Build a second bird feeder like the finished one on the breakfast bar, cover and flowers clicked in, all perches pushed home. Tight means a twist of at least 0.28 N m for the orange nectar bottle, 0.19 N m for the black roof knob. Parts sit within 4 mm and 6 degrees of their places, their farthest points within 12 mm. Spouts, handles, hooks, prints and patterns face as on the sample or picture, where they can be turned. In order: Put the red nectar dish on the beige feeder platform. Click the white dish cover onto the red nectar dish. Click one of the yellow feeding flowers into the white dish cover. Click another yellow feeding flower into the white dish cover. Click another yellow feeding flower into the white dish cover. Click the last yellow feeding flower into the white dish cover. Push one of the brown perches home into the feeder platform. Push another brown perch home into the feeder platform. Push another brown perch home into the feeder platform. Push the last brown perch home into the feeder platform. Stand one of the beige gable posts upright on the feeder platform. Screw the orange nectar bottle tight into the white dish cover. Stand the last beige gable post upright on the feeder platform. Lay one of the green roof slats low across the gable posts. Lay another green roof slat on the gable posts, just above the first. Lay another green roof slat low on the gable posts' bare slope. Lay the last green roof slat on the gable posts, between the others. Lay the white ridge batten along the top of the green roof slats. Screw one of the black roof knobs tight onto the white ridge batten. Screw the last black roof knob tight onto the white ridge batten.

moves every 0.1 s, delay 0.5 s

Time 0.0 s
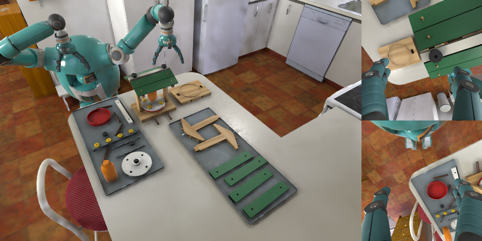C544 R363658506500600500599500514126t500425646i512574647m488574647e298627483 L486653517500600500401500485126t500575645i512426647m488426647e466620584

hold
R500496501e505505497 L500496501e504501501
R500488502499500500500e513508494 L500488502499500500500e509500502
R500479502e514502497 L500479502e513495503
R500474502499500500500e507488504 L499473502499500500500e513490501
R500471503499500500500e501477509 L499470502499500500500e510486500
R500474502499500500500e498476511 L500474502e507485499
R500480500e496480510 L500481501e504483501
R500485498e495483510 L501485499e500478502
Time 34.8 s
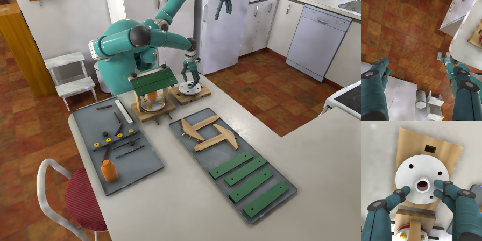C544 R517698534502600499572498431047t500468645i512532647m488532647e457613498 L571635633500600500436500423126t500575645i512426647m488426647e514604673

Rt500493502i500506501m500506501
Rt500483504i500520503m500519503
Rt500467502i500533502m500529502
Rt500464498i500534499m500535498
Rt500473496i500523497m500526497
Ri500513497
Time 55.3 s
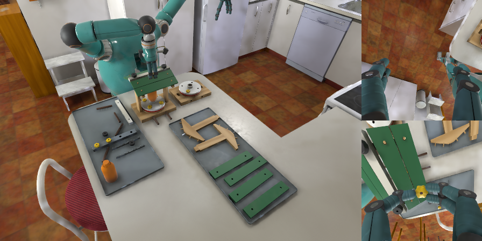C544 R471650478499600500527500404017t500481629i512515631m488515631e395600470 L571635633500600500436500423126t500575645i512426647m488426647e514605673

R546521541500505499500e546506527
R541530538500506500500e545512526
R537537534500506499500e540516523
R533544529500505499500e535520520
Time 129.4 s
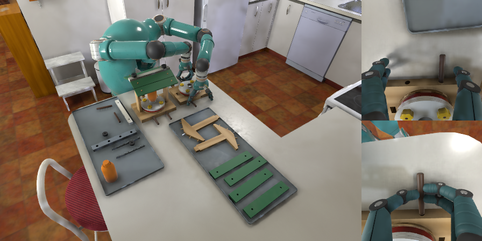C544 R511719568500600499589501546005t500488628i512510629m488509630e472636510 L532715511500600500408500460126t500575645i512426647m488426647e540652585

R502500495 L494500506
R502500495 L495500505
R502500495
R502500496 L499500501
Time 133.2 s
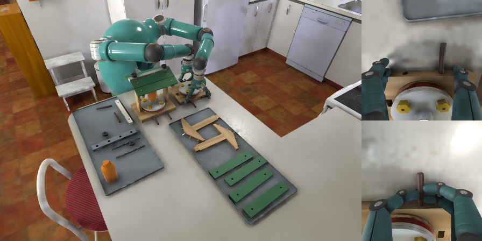C544 R515719561501600501588499548005t500487628i512510630m488509630e470637505 L529714514500600500408500460126t500576646i512426647m488427647e541652588

L513453541500487501500
L513454541501487500500
R499499500m500501500 L513453541501487500500
R499493500 L513452542501487500500
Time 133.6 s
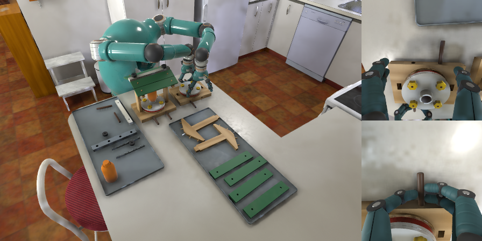C544 R515719560501600500588499548012t500484628i512513630m488513630e470637505 L532700518501600500411501455126t500576645i512426647m488424646e543644591

R500485498500501500500 L514452542501487500500e497473537
R501471492500504500500 L514452542501488500500e493469537
R502457486501508500500e490473489 L513453542501488501500e489467537
R503447479502512500500e485469485 L512455540501487501500e487471534
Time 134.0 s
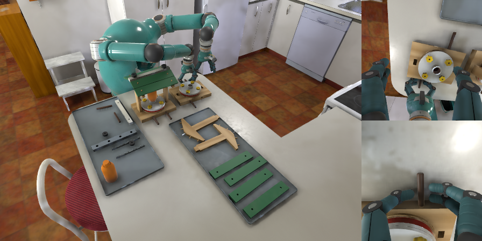C544 R515719560501600501588499548026t500478629i512521630m488521630e470637505 L537680535501600499421500439126t500575645i512426647m488426647e547634608

R504444474502515500500e481470482 L511459536501488500500e486474529
R503444468502518500500e479472481 L509471526500492500500e489482520
R502445464502520501500e478474481 L506485515500496500500
R501448459502521501500e476477480 L503494506501498500500
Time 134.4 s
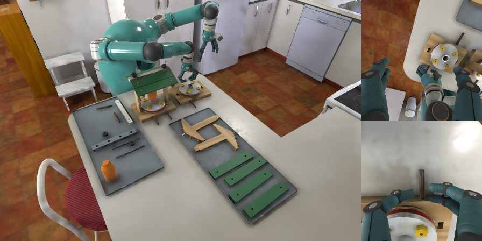C544 R515713559501600501589499546027t500478629i512521630m488521630e469633503 L543660553501600500434500425126t500575645i512426647m488426647e546623625

R500451455502524501500e474479480 L501498502
R497454451502526500500e472480480
R493459450503527501500e471483480
R490465446503529501500
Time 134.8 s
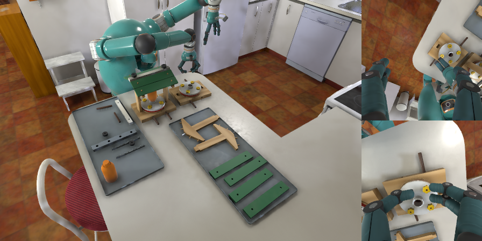C544 R516689548502600503597497525027t500478629i512521630m488521630e461620496 L547643568500600499447499415126t500575645i512426647m488426647e541612637

R487471443502530502500
R482477441501532502500
R478485440501533502500e465494480
R474495441501532502500e463497480
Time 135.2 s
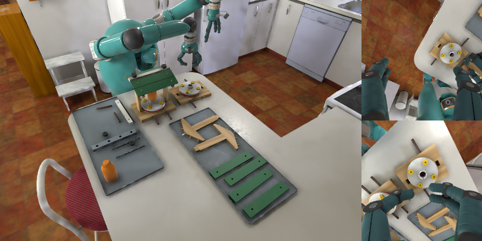C544 R515668529503600506600497491027t500478629i512521630m488521630e450611487 L548641570500600500449500414126t500575645i512426647m488426647e540611638

R470502442501532502500e462500480
R466512445501532503500
R464518448500531503500
R463523452500530503500
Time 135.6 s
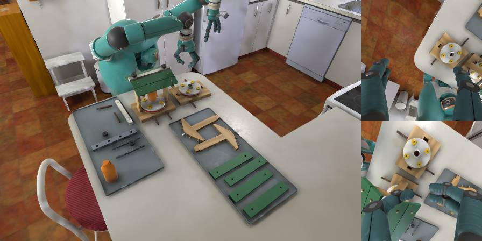C544 R509655505505600509585501448027t500478629i512521630m488521630e436606478 L548641570500600500449500414126t500575645i512426647m488426647e540612638

R461528455500529502500e461509486
R460534459499528503500
R461537463499526503500
R462540467499524502500
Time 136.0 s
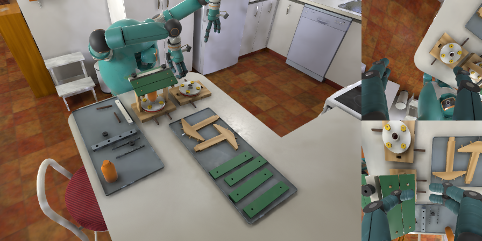C544 R496655481505599509551505414027t500478629i512521630m488521630e420607469 L548642570500600500449500414126t500575645i512426647m488426647e540612638

R461544469499523502500
R463547474498522503500
R465551477498520503500e477513497
R469552481499518502500e483511498
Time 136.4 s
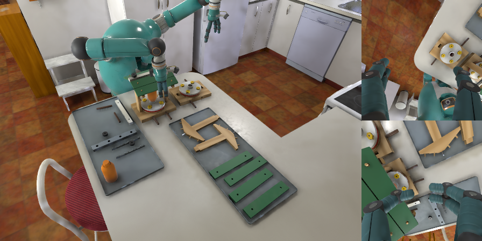C544 R480667461505600506510506401027t500478629i512521630m488521630e403611462 L548642570500600500449500414126t500575645i512426647m488426647e541612638

R472549483499516501500e485512498
R479538488499511501500e491513497
R488523493499506501500e496508498
R495510497
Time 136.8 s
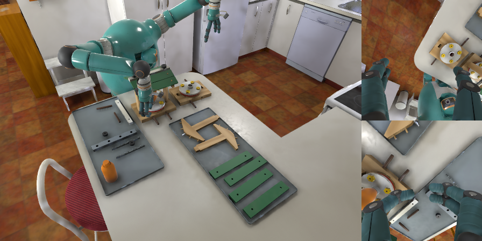C544 R463686448503600503474504403027t500478629i512521630m488521630e389619459 L548641570500600500449500414126t500575645i512426647m488426647e541612638

hold
R500500500
hold
hold
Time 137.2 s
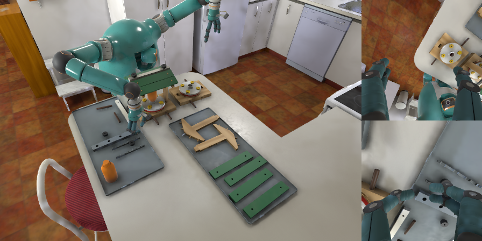C544 R451706440500600501453501412027t500478629i512521630m488521630e383624458 L548641570500600500449500414126t500575645i512426647m488426647e540611638

B500503496
B501508489
R501499501500501500500 B501513480
B502519472
B503524466
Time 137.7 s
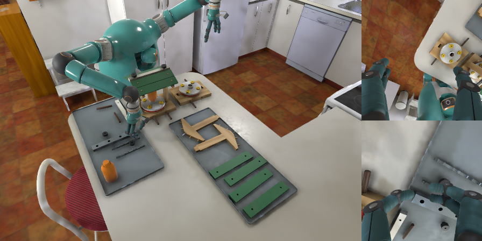C544 R450709439500600501451501413027t500478629i512521630m488521630e382625458 L548641570500600500449500414126t500575645i512426647m488426647e540611638

B504527460
B504530455
B504533450
B505535448
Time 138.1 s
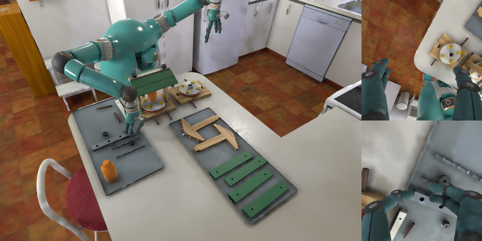C544 R447709441500600501448501415027t500478629i512521630m488521630e380625461 L549641568500600500446500416126t500575645i512426647m488426647e544611637

B505536446
B505537446
R500501500 B505536447
B505534449
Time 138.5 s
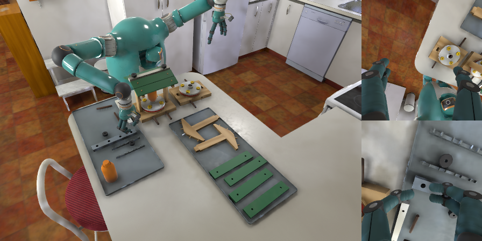C544 R439709447500600501438501421027t500478629i512521630m488521630e375625475 L555641562500600500436500423126t500575645i512426647m488426647e558611630

B504531453
B503528458
B503524464
B503520470
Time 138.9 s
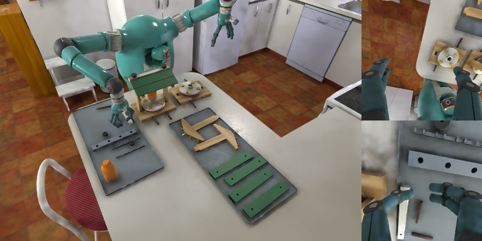C544 R428709457500600501426501432027t500478629i512521630m488521630e369625495 L561641552500600500425500434126t500575645i512426647m488426647e575611619

B502515478
B501509486
B500504494
hold
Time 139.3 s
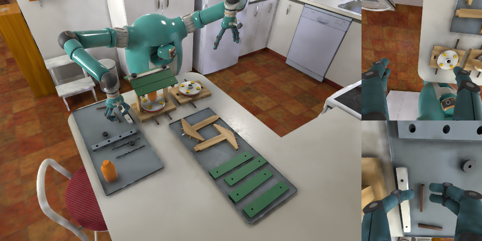C544 R420709467500600501418501443027t500478629i512521630m488521630e367625513 L565641542500600500416500445126t500575645i512426647m488426647e588611606

hold
hold
hold
R498504498
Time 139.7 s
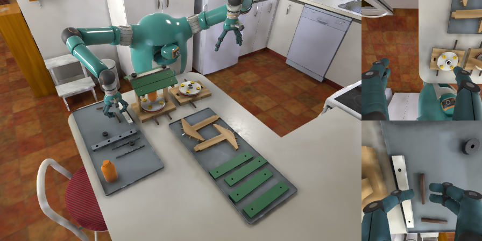C544 R417709473500600501414501449027t500478629i512521630m488521630e367625522 L567641537500600500413500451126t500575645i512426647m488426647e594611599

R496509497
R495514496500501500500
R495517495
R496514496
